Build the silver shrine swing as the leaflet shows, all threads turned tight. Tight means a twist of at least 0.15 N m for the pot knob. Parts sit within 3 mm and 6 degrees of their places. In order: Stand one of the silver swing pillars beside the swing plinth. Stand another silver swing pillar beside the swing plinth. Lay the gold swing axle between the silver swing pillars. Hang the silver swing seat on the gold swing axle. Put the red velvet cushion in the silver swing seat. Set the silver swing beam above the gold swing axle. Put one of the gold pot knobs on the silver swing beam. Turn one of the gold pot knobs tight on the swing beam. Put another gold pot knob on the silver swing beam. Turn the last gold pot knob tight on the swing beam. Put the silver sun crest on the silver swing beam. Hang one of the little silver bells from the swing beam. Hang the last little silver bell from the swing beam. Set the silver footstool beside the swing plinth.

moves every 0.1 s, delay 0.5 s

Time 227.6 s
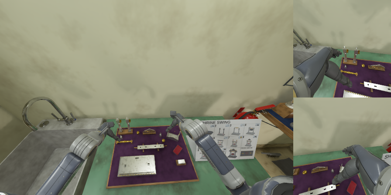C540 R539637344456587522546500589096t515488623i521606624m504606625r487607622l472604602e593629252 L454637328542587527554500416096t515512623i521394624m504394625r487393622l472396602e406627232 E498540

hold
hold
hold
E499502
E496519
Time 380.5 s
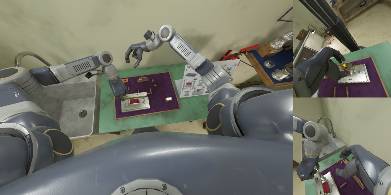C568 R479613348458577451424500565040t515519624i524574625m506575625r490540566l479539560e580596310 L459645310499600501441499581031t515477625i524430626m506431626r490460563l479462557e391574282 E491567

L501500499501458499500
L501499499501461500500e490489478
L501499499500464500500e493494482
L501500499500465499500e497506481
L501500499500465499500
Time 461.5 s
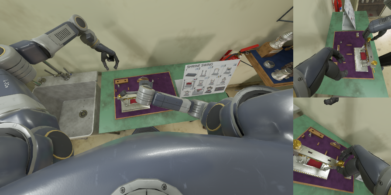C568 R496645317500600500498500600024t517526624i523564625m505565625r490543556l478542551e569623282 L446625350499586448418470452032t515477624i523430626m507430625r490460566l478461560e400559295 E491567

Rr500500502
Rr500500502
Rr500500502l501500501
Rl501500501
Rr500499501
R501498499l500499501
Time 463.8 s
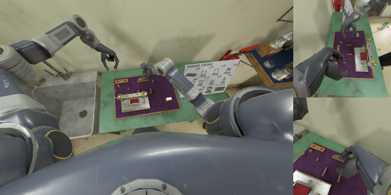C568 R499652356463592488483507598032t516523624i523570625m506570625r490540566l478539560e578621282 L446625350499586448418470452032t515477624i523430626m507430625r490460566l478461560e400558295 E491567

R501527515503501502500e493494514
R500519509502501501500
R500512505502501500500
R501506503
R501504501
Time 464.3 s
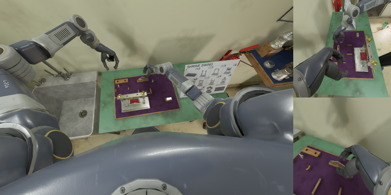C568 R499674373452587488481503598032t515523624i523570625m506570625r490540566l478539560e575618290 L446625350498586448418470452032t515477624i523430626m507430625r490460566l478461560e400558294 E491567

hold
hold
hold
hold
R500499498500500501500
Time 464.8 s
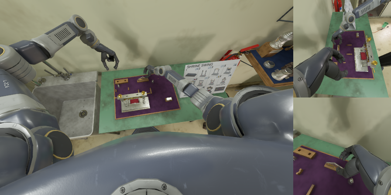C568 R499680377451587491483501598032t515523624i523570625m506570625r490540566l478539560e572617293 L446625350499586448418470452032t515477624i523430626m507430625r490460566l478461560e400558294 E491567

R499499498
hold
hold
hold
R498504498t500503500i500499500m500499500
R495509497t500512498i500494499m500495499r500500498l501501499
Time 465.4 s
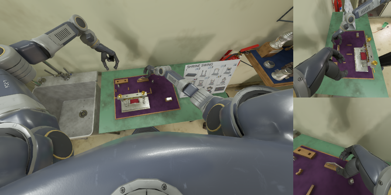C568 R499681377451587491483500598032t515523624i523570625m506570625r490540566l478539560e572617293 L446625350499586448418470452032t515477624i523430626m507430625r490460566l478461560e400558295 E491567

R493512497t500503500i500498500m500499500r501500500l501500500
R492513497501500500500t501513497i500493499m500494498r500500498l501501499
R493513497t500497501i500501501m500501501r500500501l500500501
R494512497t499496501m500500501
R495509498
R496506498i500501500
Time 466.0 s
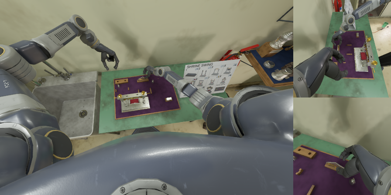C568 R497684376451586491482501598024t515529624i523567625m506568625r490540565l479539559e570617294 L446625350499586448418470452032t515477624i523430626m507430625r490460566l478461560e400558295 E491567

R498503499t500499500
R499501498
R500500498
hold
hold
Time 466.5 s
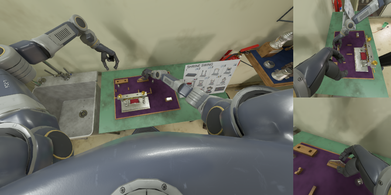C568 R493690376451587491482500598025t515527624i523567626m507567625r490540566l479539560e566617295 L446625350499586448418470452032t515477624i523430626m507430625r490460566l478461560e400558294 E491567

hold
Rt500505500i500494500m500495500
hold
Rt500505500i500494500m500494500
Rt500504500i500494500m500494500
Rt500504500i500494500m500494500
Rt500504500i500494500m500494500
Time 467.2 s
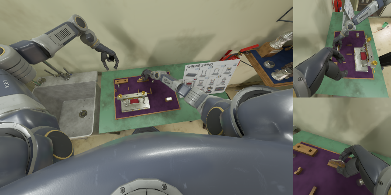C568 R493691376451587491483500598026t515526624i523567626m506567625r490540566l479539560e565617295 L446625350499586448418470452032t515477624i523430626m507430625r490460566l478461560e400558294 E491567

Rt500504500i500494500m500494500
Rt500504500i500494500m500494500
Rt500504500m500495499
Rt500501500i500497499m500498499
Rt501508497i499496498m499497498r500500499l500500499
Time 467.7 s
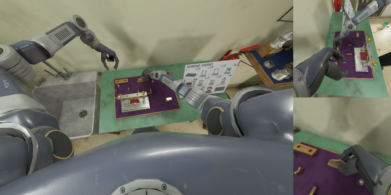C568 R493691376451587491483500598009t515534624i523557626m507558626r490540566l479539560e565617295 L446625350499586448418470452032t515477624i523430626m507430625r490460566l478461560e400558294 E491567

Rt501515495i498494497m499494497r500500497l501500497
Rt502518493i498492497m499492496
Rr500500497
Rt502517494i498490497m499491496r500500497l501500497
Ri497490496
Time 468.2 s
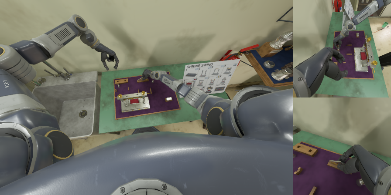C568 R493691376451587491483500598002t515536625i524552626m507553626r490540566l479539560e565617295 L446625350499586448418470452032t515477624i523430626m507430625r490460566l478461560e400558295 E491567

R500494498r500500497
R500487498r500500497l500500498
R499479494
R497471487499499499500e513502492
R494465479499498499500r500501498l500501498e513504487
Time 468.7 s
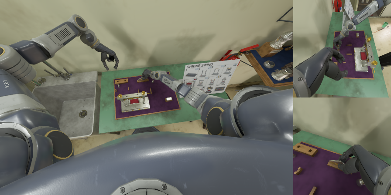C568 R493691376451587491483500598000t515538624i524552626m506552626r490540562l479539556e565617295 L446625350499586448418470452032t515477624i523430626m507430625r490460566l478461560e400558294 E491567

R492461471499497500500e510508481
R490460466499497500500e507509478
R489459464500498499500i499491496r499501499l500501499e504509479
R489460463
R489461462501498500500
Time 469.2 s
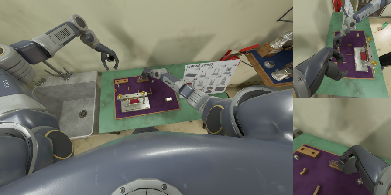C568 R492681372452587491482501598000t515538624i523551626m505552626r490540559l479539553e571619290 L446625350499586448418470452032t515477624i523430626m507430625r490460566l478461560e400558294 E491567

R489462461i497492497r500502499l500501499
R488464460501499500500
R488466458502500500500e490508479
R488468455502500500500
R490474459501501500500
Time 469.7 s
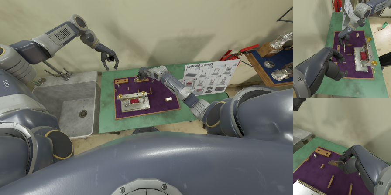C568 R487659354453587489479500598000t515538624i525551625m505552626r490541557l478541551e572625276 L446625350499586448418470452032t515477624i523430626m507430625r490460566l478461560e400558295 E491567

R493482468500501500500
R495488473500500501500
R495489476500501501500e463503456
R496491475499502501500e455496448
R498496472497502501500e463491449
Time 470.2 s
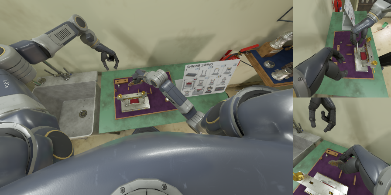C568 R481640332452588493480497598000t515538624i524552626m505552626r490543556l478542550e564630261 L446625350499586448418470452032t515477624i523430626m507430625r490460566l478461560e400558295 E491567

R500504478e480491464
R502507491499500500500e492495483
R502508497e498498493
R502506500e499499497
hold
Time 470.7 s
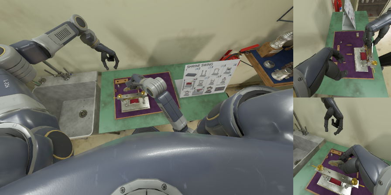C568 R478634318451587494483498599000t515538624i524552626m505552626r490543556l478542550e545629237 L446625350499586448418470452032t515477624i523430626m507430625r490460566l478461560e400559295 E491567

hold
R500500498
hold
hold
hold
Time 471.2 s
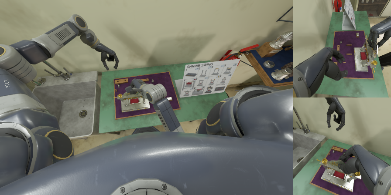C568 R478637315451587492484499599000t515538624i524552626m505552626r490543556l478542550e543627231 L446625351499586448418470452032t515477624i523430626m507430625r490460566l478461560e400559295 E491567

hold
hold
R502500499
hold
R502499499
hold
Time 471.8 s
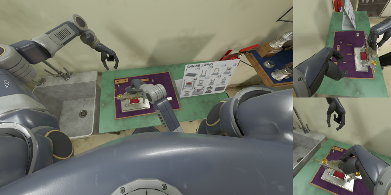C568 R478637315451587492484499599000t515538624i524552626m505552626r490543556l478542550e543627231 L446625351499586448418470452032t515477624i523430626m507430625r490460566l478461560e401559295 E491567

hold
R501500499500501500500
R501501499501502500500
R501501498501503500500
R501502498501503500500
R501503499
R501504499500501500500
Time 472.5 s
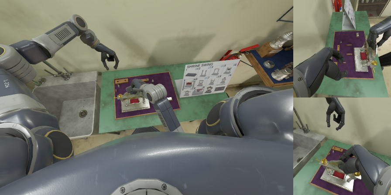C568 R478637315451587492484499599000t515538624i524552626m505552626r490543556l478542550e543627231 L446625351499586448418470452032t515477624i523430626m507430625r490460566l478461560e401559295 E491567

R501504499
R501503499
hold
hold
R502498499
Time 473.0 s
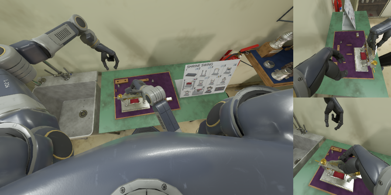C568 R478638315450587496488498599000t515538624i524552626m505552626r490543556l478542550e542626227 L446625351499586448418470452032t515477624i523430626m507430625r490460566l478461560e401559295 E491567

R502495499t501517493i497490496m500492495
R501494499
R501495499
hold
hold
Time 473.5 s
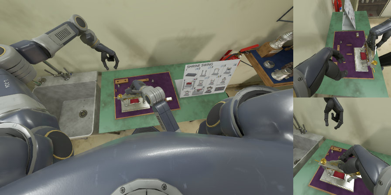C568 R478639315450587496488498599000t515538624i524552626m505552626r490543556l478542550e542625227 L446625351499586448418470452032t515477624i523430626m507430625r490460566l478461560e401559295 E491567

hold
R501500498501500501500
R501501498502500502500
R501502498
R501504498
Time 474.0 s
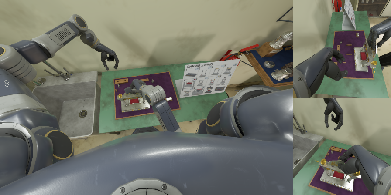C568 R478637315451587496489498599000t515538624i523552626m506552625r490543556l478542550e542626228 L446625351499586448418470452032t515477624i523430626m507430625r490460566l478461560e401559295 E491567

R501504499
R501503499
hold
R502501499
hold
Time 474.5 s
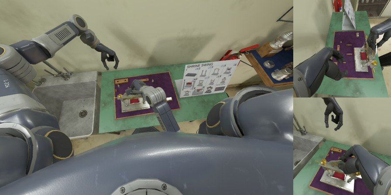C568 R478638315449586497489497599000t515538624i523552626m506552625r490543556l478542550e542625225 L446625351499586448418470452032t515477624i523430626m507430625r490460566l478461560e401559295 E491567

hold
R501503499
R502504499
R502505499
R501506499t500516494m499492496
hold
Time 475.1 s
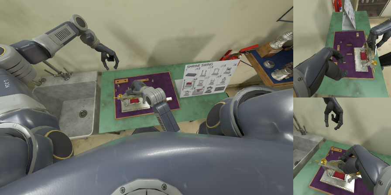C568 R478639315449586497489496599000t515538624i523552626m506552625r490543556l478542550e542625225 L446625351499586448418470452032t515477624i523430626m507430625r490460566l478461560e401559295 E491567

hold
R501502499
R501499499
R501497499
R502496499
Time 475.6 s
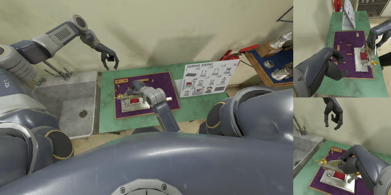C568 R478639315448586498489496599000t515539624i523552626m506552625r490543556l478542550e542624225 L446625351499586448418470452032t515477624i523430626m507430625r490460566l478461560e401559296 E491567

hold
R501498498
hold
hold
hold
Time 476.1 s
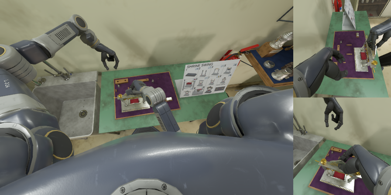C568 R478638315449586497489497599000t514538624i523552626m506552625r490543556l478542550e542625225 L446625351499586448418470452032t515477624i523430626m507430625r490460566l478461560e401559295 E491567

R501500499501500501500
R501500498502501502500
hold
R500500498502500501500
hold
R501500499501501501500
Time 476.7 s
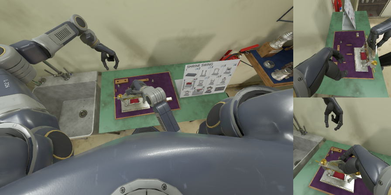C568 R478638315449586498489496599000t514538624i523552626m506552625r490543556l478542550e542625225 L446625351499586448418470452032t515477624i523430626m507430625r490460566l478461560e401559295 E491567

hold
hold
hold
hold
R501500499
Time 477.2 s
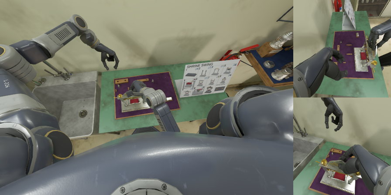C568 R478638315447585501490493599000t514538624i523552626m506552625r490543556l478542550e541623222 L446625351499586448418470452032t515477624i523430626m507430625r490460566l478461560e401559295 E491567

R501501500
hold
R502501499
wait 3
R501500499
R501501499
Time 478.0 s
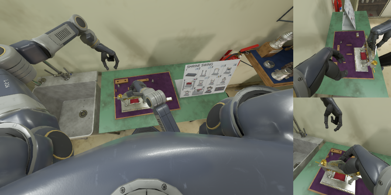C568 R478638315447585501490493599000t514538624i523552626m506552625r490543556l478542550e541623221 L446625351499586448418470452032t515477624i523430626m507430625r490460566l478461560e401559295 E491567

R502502499
R502503498
hold
R501500499
R501499499500501499500
hold
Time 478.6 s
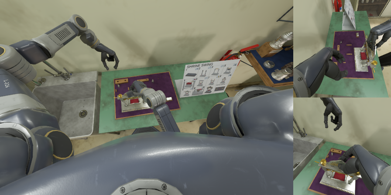C568 R478639315447585501490493599000t514538624i523552626m506552625r490543556l478542550e542623221 L446625351499586448418470452032t515477624i523430626m507430625r490460566l478461560e401559295 E491567

R501499499500500500500
hold
hold
hold
R501501499
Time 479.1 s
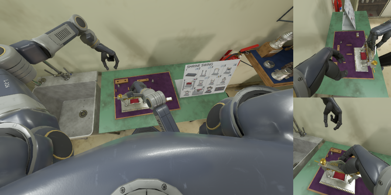C568 R478640315447585501491493599000t514538624i523552626m506552625r490543556l478542550e541623221 L446625351499586448418470452032t515477624i523430626m507430625r490460566l478461560e401559295 E491567

R501503499
R501503499
R501502499
hold
hold
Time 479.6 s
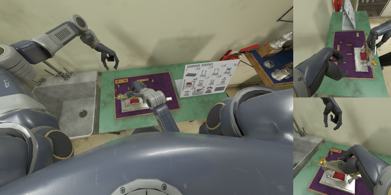C568 R478640315447585501491493599000t514538624i523552626m506552625r490543556l478542550e541623221 L446625351499586448418470452032t515477624i523430626m507430625r490460566l478461560e401559295 E491567

Rt500512496i499492497m500493497
Rt500504499i500497499m500498499
Rt500499500i500501500m500501500
Rt500498500i500502500m500502500
Rt500497500i500503500m500503500
Rt500496500i500504500m500504500
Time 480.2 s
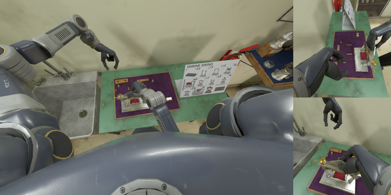C568 R478641315447585501491493599000t514538624i523552626m506552625r490543556l478542550e541623220 L446625351499586448418470452032t515477624i523430626m507430625r490460566l478461560e401559295 E491567

R501500499t500489500i499514500m500512500r500498504l500498504
Rt500492500i500512500r500499504l500499503
Rt500495500r500498507l501498506
Ri501502499l501499502
Rt501500500r500500504l501498503
